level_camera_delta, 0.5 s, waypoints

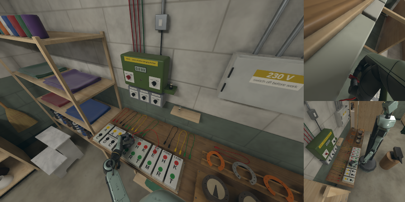R -153 748 472, 79 15 60, -60 1 80, 0, tips 23 42 129, 25 67 131, 8 54 76, -14 51 68. Base. Head -62 38. Camera 839, 0 62 79, 100 0 0

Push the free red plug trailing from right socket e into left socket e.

R500511500499500500501t503527482i506474480m500500500r500500500 B500500500
